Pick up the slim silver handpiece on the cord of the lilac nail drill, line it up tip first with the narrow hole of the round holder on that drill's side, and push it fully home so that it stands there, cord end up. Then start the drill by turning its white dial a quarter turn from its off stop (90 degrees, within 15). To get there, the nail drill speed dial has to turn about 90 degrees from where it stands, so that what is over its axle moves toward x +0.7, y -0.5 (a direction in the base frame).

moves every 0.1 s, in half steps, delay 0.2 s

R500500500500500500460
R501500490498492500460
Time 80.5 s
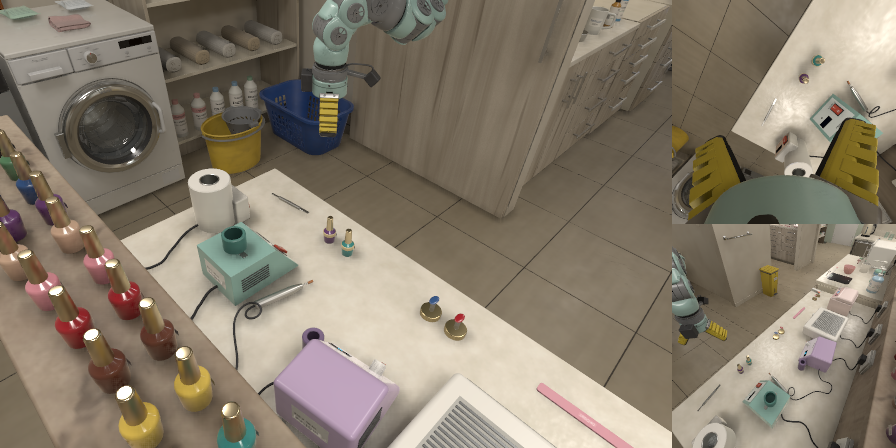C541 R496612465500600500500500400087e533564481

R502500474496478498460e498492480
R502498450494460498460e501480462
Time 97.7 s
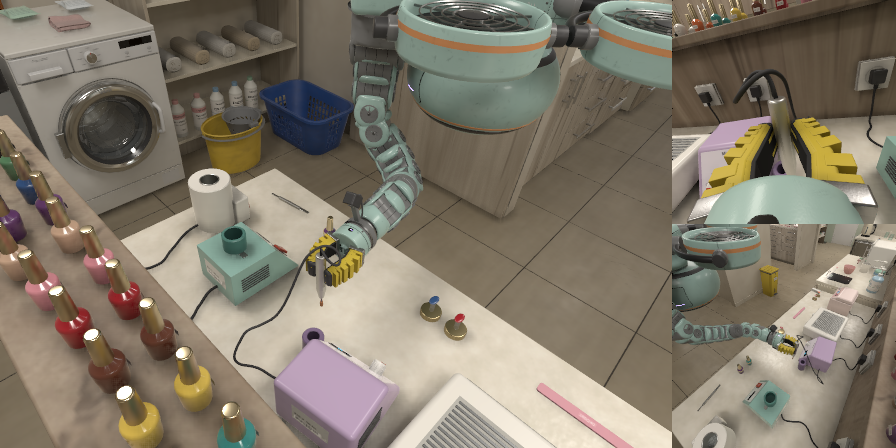C541 R496639384441503419419500559016e541650463

hold
R500500498
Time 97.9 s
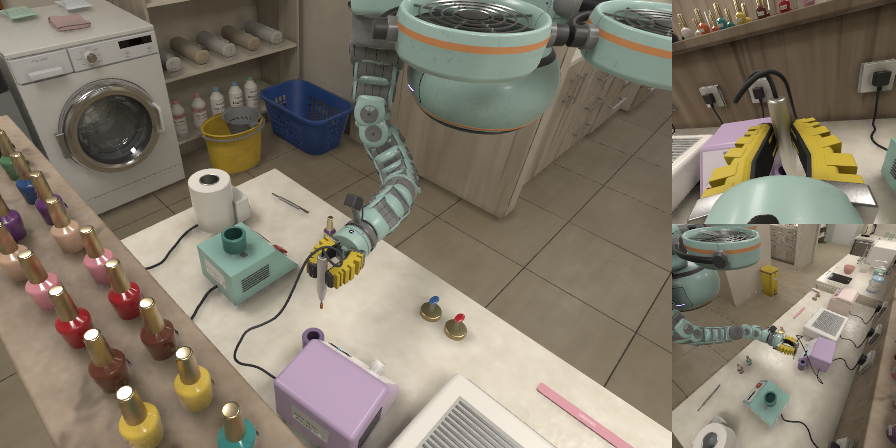C541 R496639383442501418418500558016e540652463

R500500498
hold
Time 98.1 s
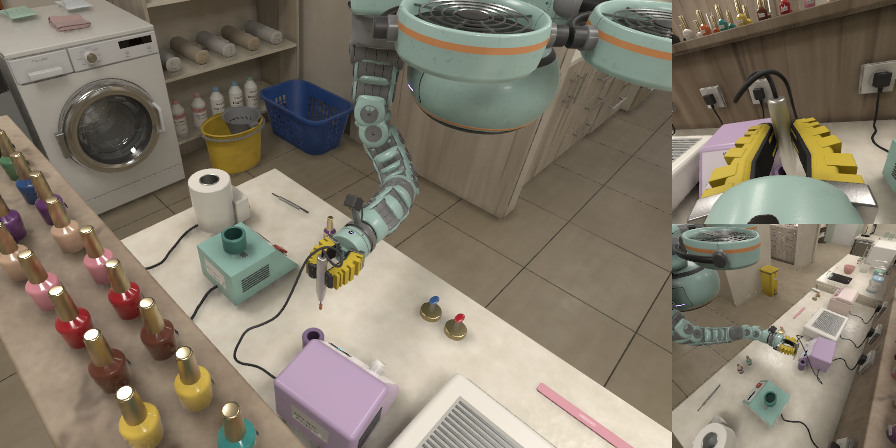C541 R496639383442500418418500558016e539652463

R500498498
R497500486
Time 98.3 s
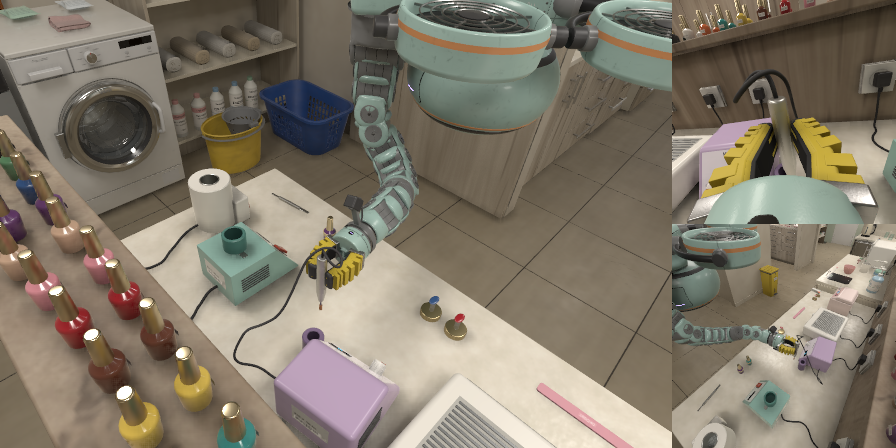C541 R496639383442500418418500558016e539652463

R494500474
R491498465
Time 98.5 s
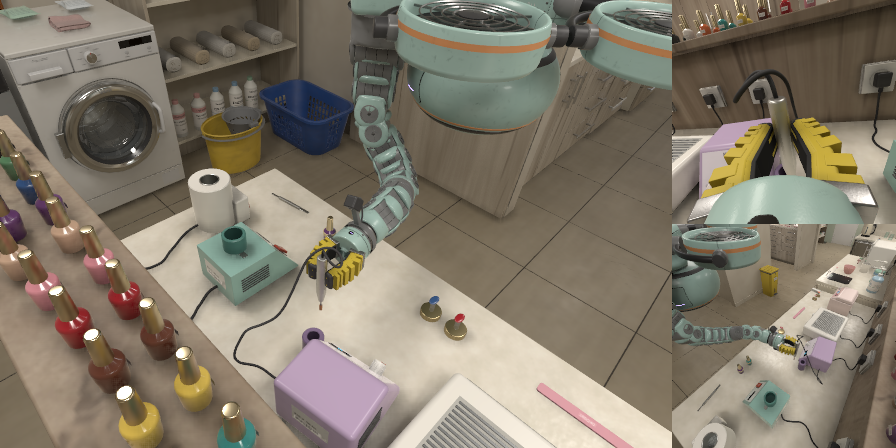C541 R496639383442500418418500558016e539652463

R491500465
R491506465
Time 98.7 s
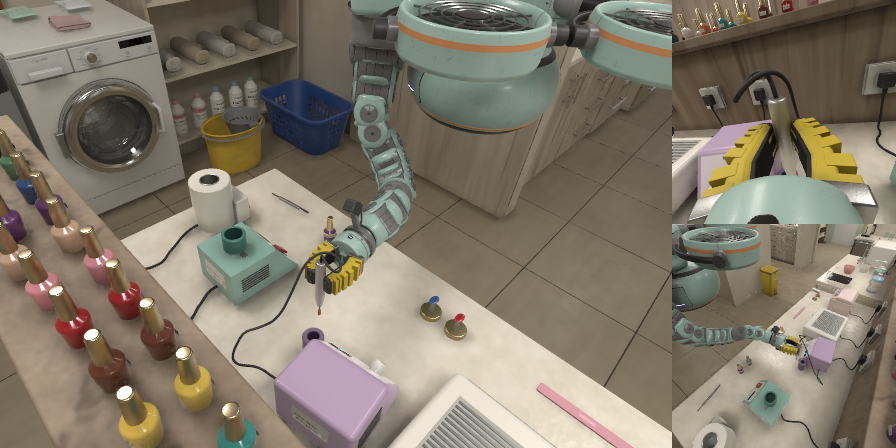C541 R495639379442500418418500558016e537652461

R492514469
R495526480
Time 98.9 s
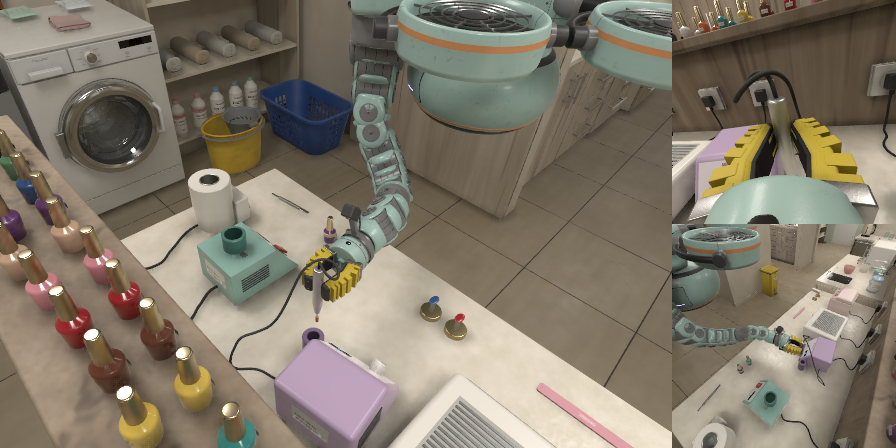C541 R495639375442500418418500558016e535652458

R497534492
R500540500
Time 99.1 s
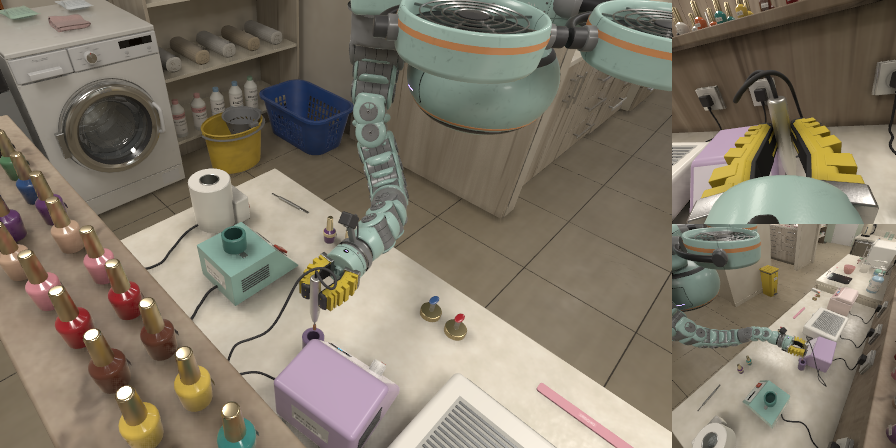C541 R494641372442500419419500558016e532652455

R500540502
R502540500
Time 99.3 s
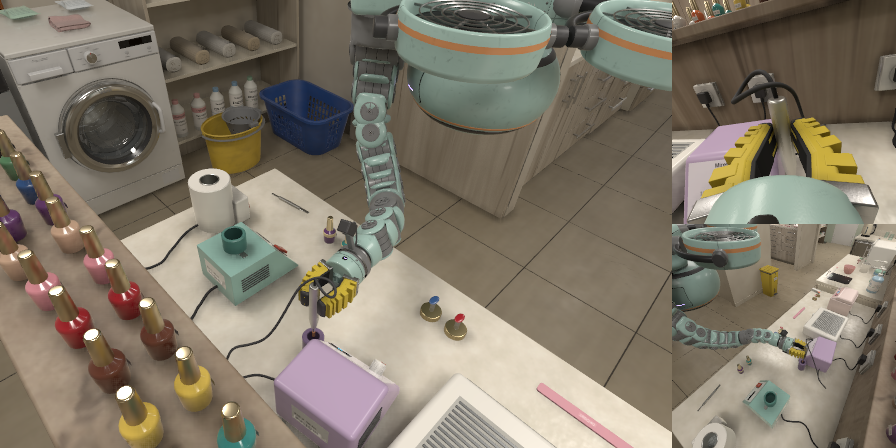C541 R493645372442500419419500558016e531653455

R500536500
R500530500
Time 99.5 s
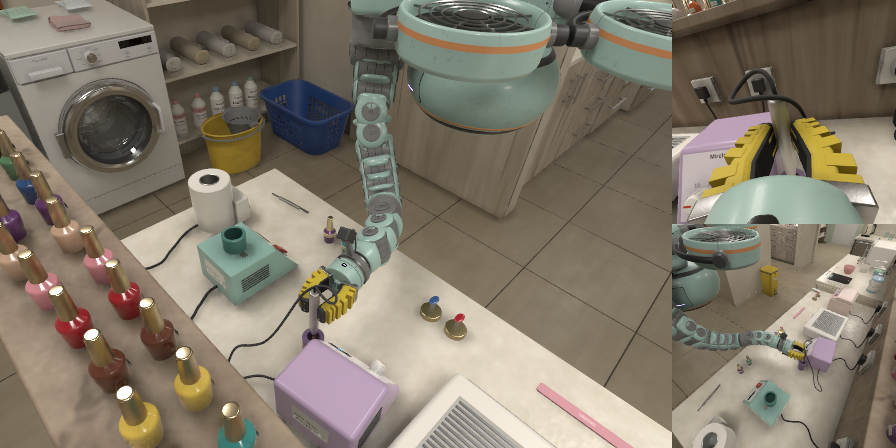C541 R493649372442500418418500558016e529655455

R500526500
R500520500
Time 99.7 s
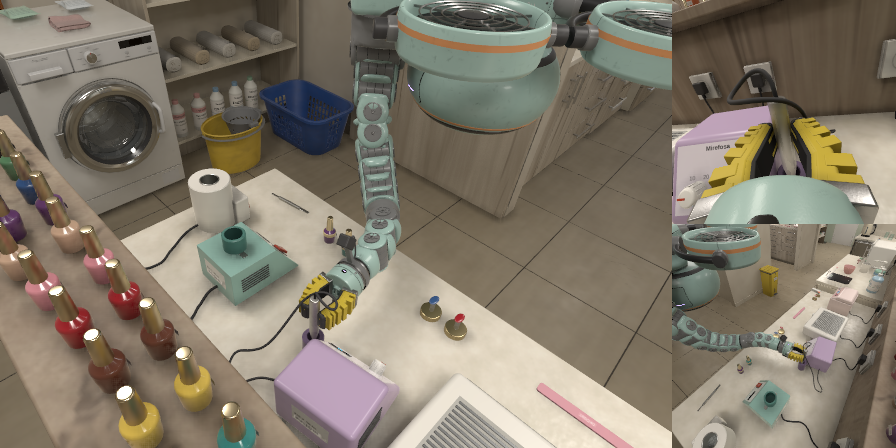C541 R493653372442500418418500558016e528657456

R500512500
R500508500
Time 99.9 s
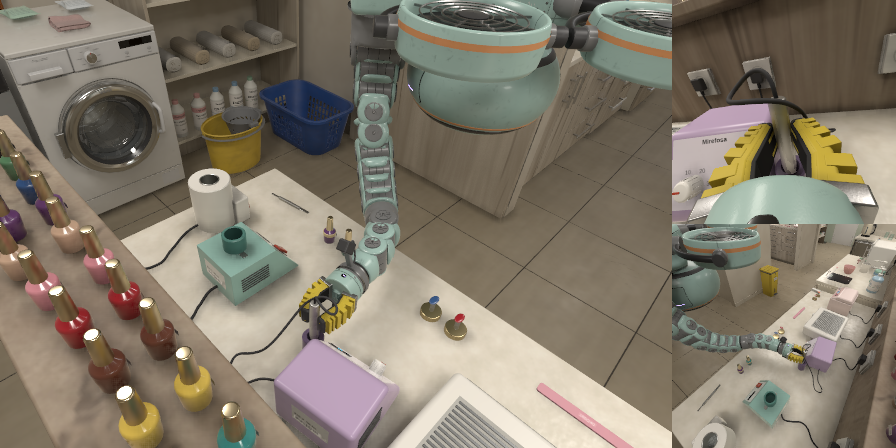C541 R494656372442500418418500558016e527658456

R500506500
hold
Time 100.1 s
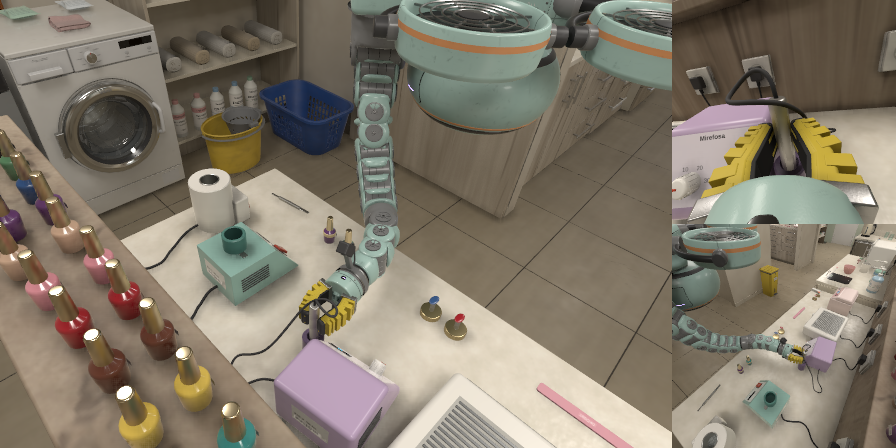C541 R493657372442500418418500558016e527658456

hold
R500500500
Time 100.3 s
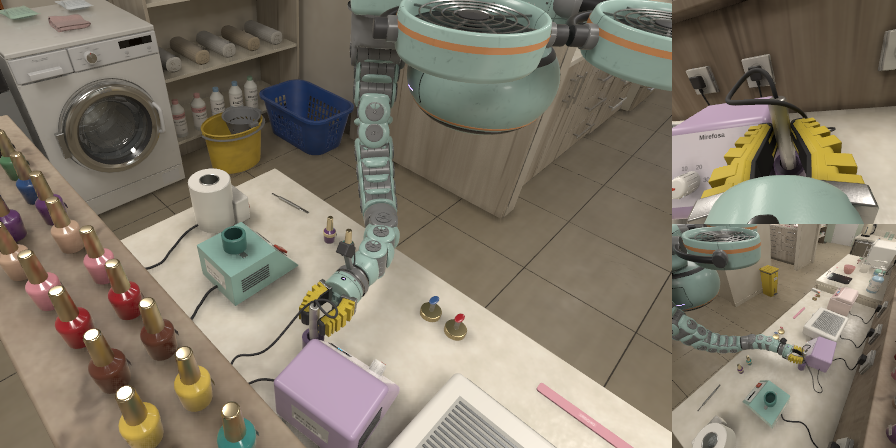C541 R493657372442500418418500558016e527659456

hold
hold
hold
R500500500500500500530
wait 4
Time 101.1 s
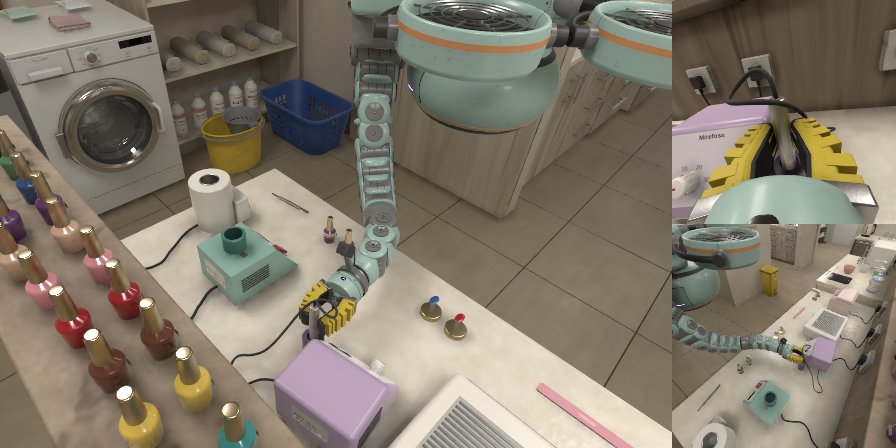C541 R493657372442500419419500558016e527658456

hold
hold
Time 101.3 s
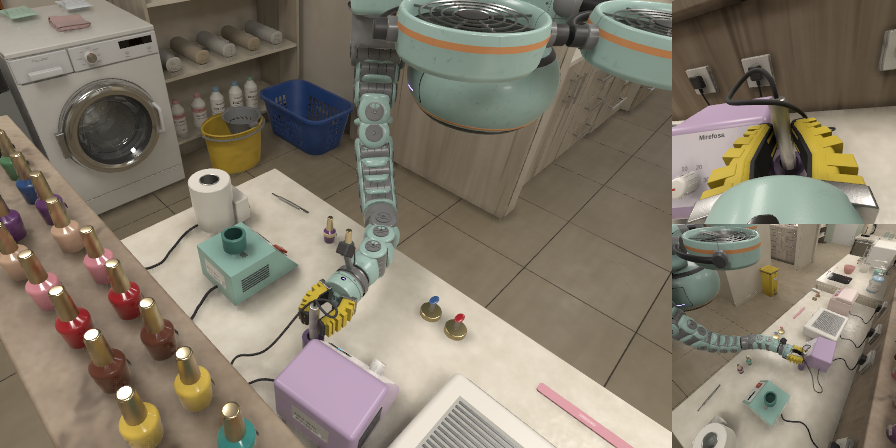C541 R493657372442500419419500558021e527658456

hold
R502500502
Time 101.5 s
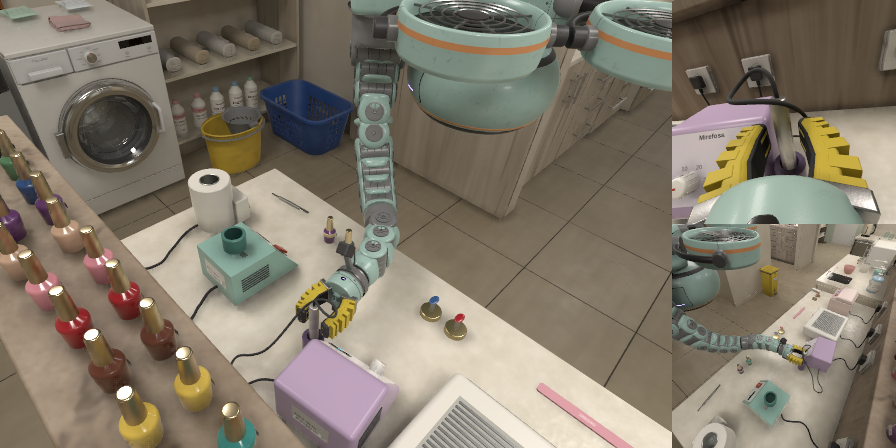C541 R493657372442500419419500558037e527658456

R507502512
R516504521
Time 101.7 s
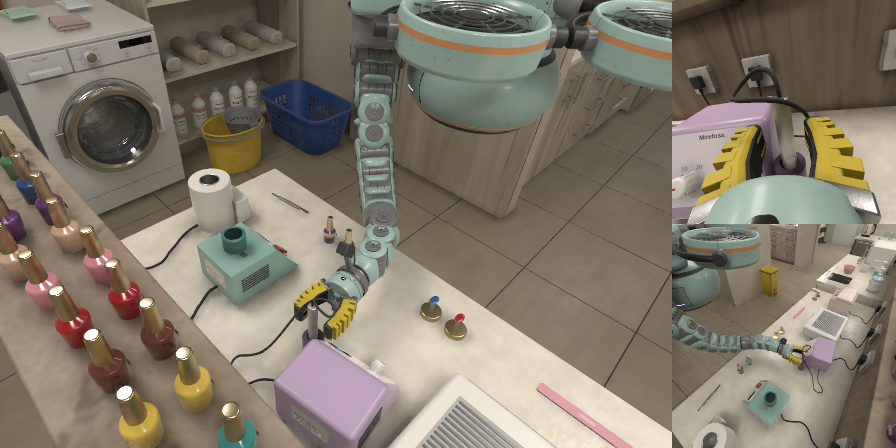C541 R493657372442500419419500558043e527658456

R524504528508498499500
R528502530518496499500
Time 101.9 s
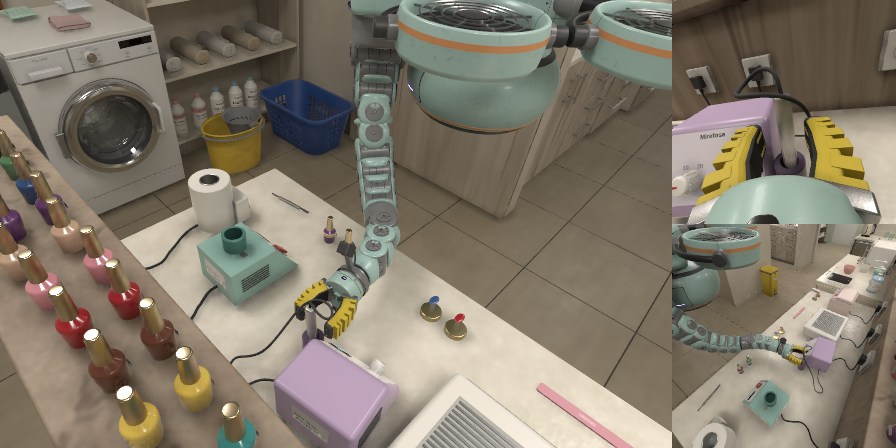C541 R494657373442500418418500558043e528659457

R532500528526498498500
R540500519530496498500
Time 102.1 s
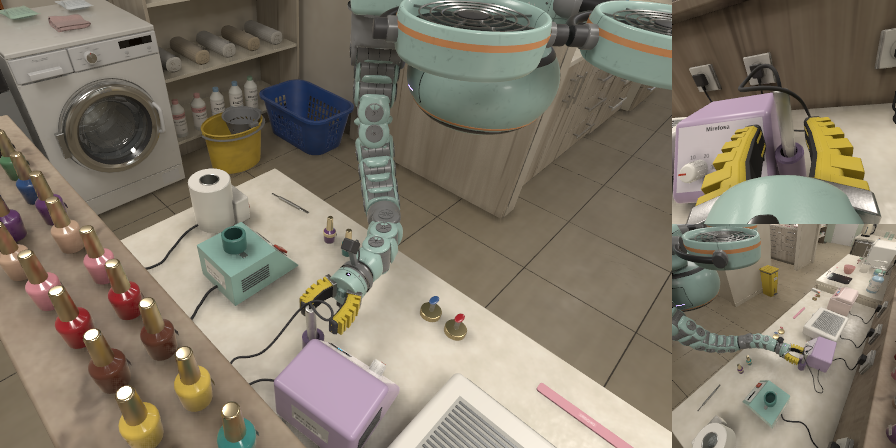C541 R497658376443502418418499557043e530660460

R550496504532494498500
R558500492534494497500
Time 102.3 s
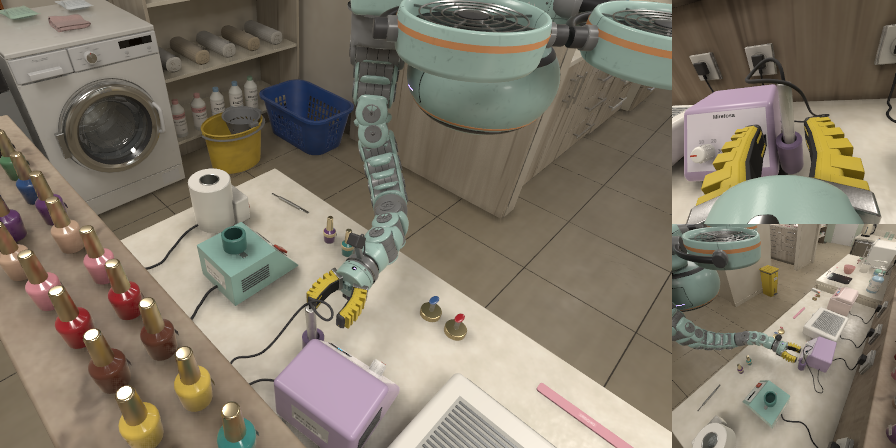C541 R500658379444510418417495556043e536658463

R562502477536496495500
R568502465536494495500
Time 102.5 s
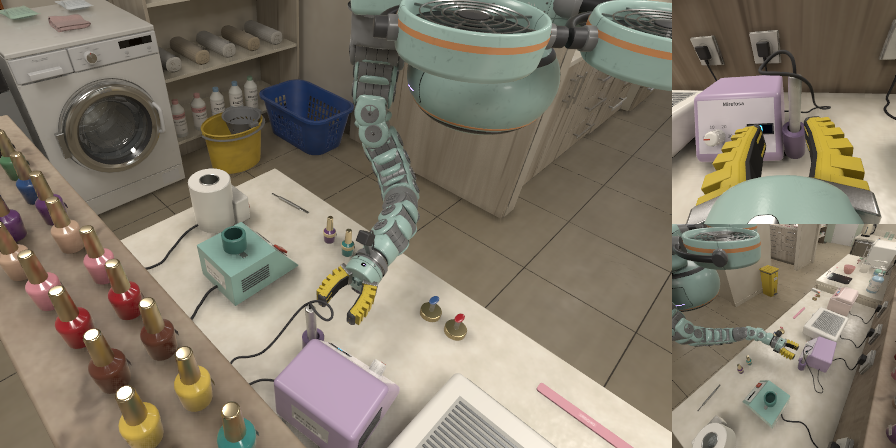C541 R505658380446520419416489553043e541654463

R567500455534494495500
R565502451534494495500
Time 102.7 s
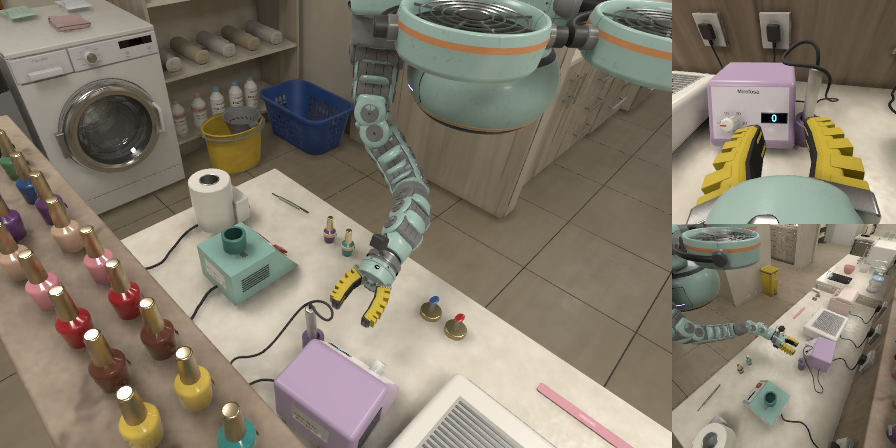C541 R512658378447531421415484550043e545649460

R549504458530496496500
R534504467526496496500
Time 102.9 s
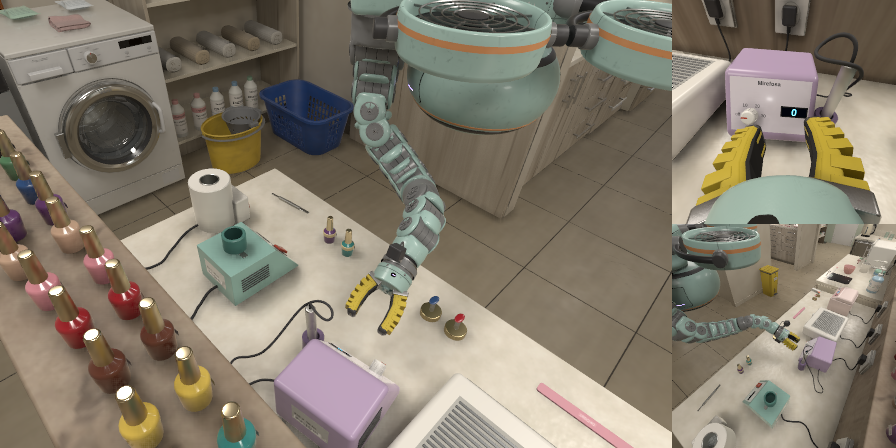C541 R519658373449541424414479546043e547644454

R518506479520496497500
R509504485512496497500
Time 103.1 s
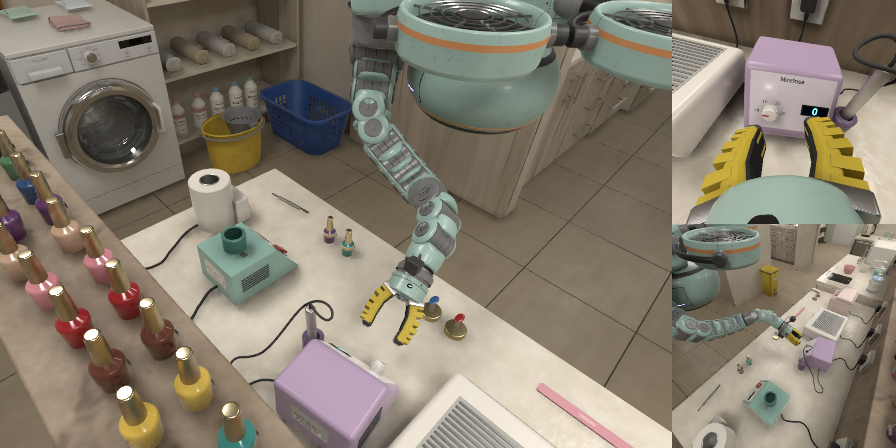C541 R524659368451550429413475542043e546638447

R501506492506498498500
R500506496
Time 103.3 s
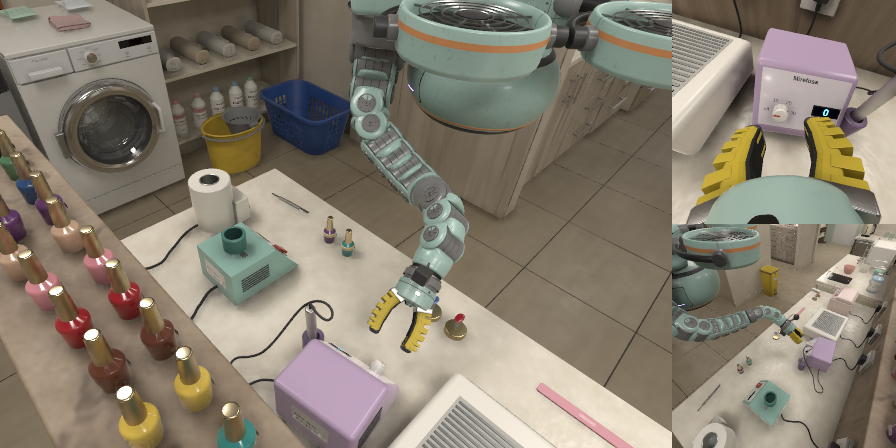C541 R527659366452555432412472539043e544634442

hold
R500500498
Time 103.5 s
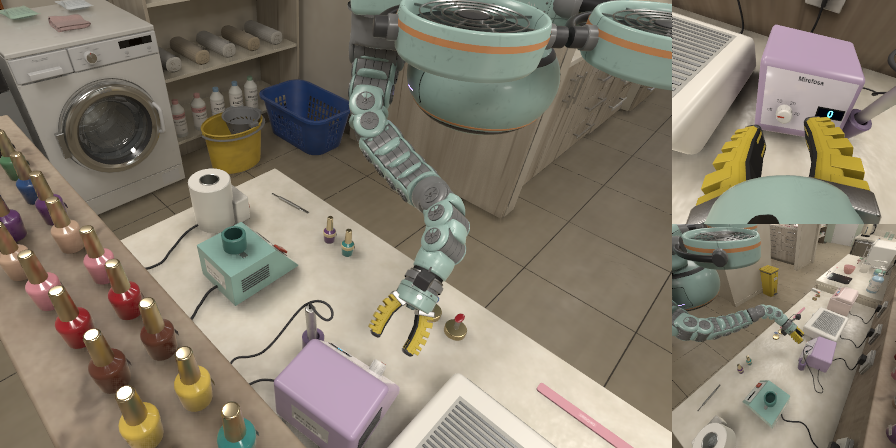C541 R527660365453557433412472538043e543632441

hold
hold
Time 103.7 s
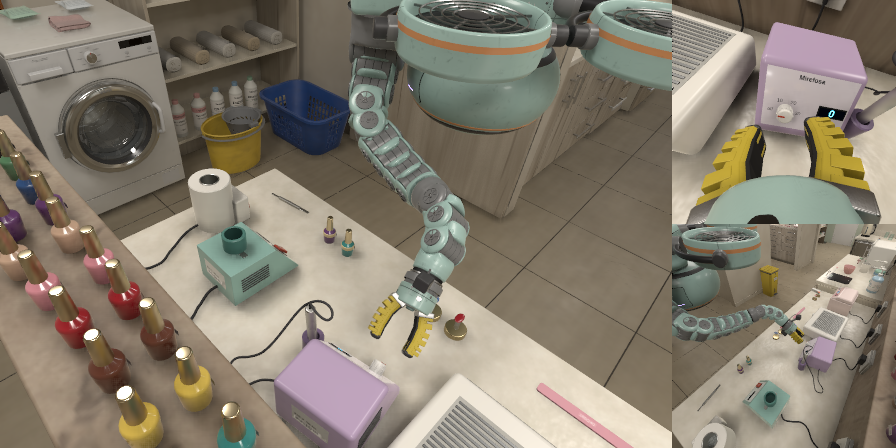C541 R527660365453558433412472538043e543632440

R493506490
R487512483
R482516475
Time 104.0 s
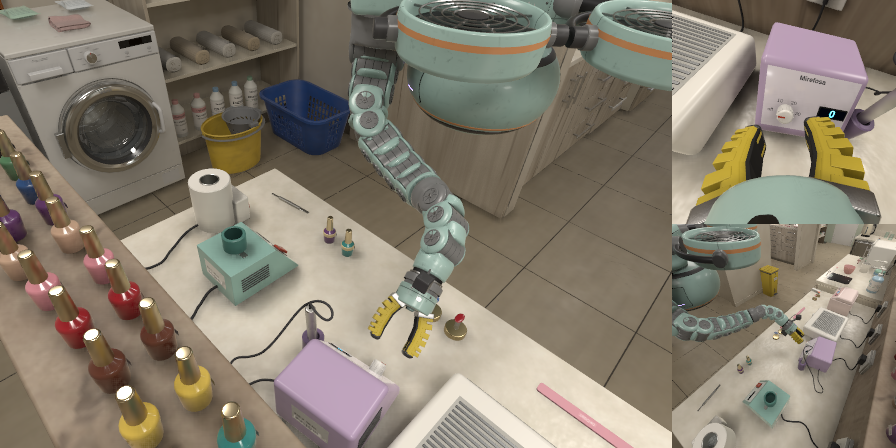C541 R527660365453558433412472538043e543632440

R484520475
R486518477
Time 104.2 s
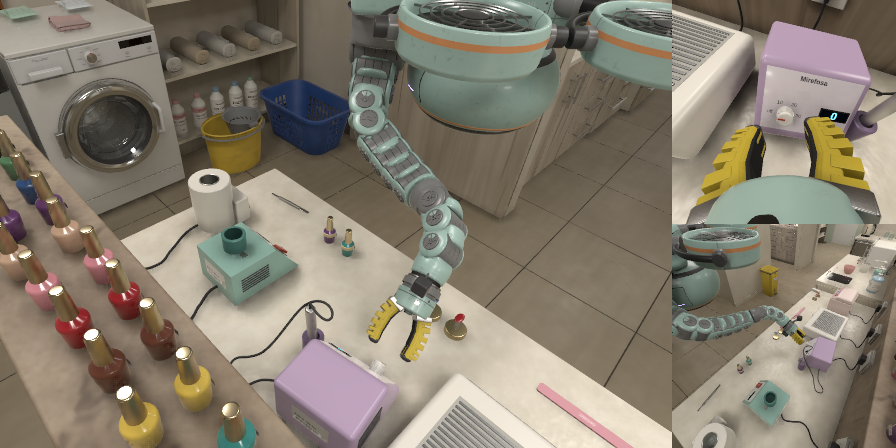C541 R525661363453558433412472538043e541631438

R487516483
R489512487
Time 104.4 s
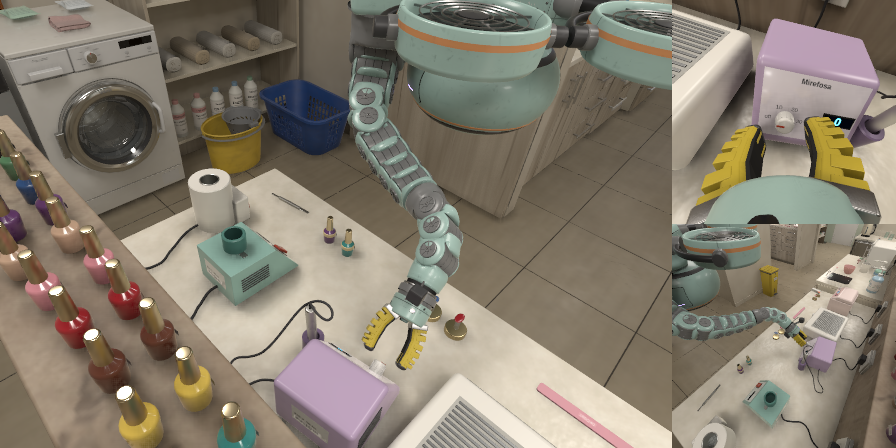C541 R523663360452557433412472538043e539630435

R495508490
hold
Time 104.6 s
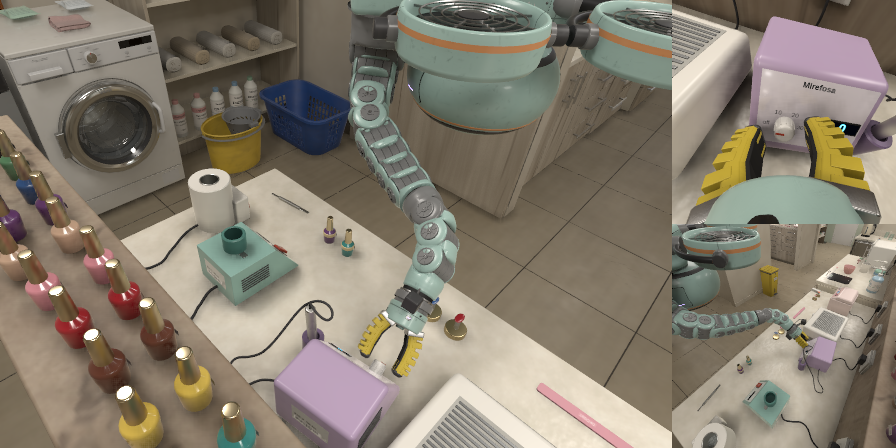C541 R522665358452557433412472539043e537629433

hold
hold
